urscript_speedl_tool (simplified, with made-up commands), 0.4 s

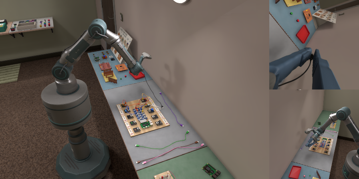R 21 835 1479, 12 45 88, 45 -82 36, 9. Base. Camera 1063, -2 58 81, 100 3 0

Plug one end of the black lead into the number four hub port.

speedl(in_tool([0.060, 0.039, -0.041, 0.18, 0.15, -0.69]), a=5)
rq_move(236)
set_base([0.000, 0.000, 0.000])
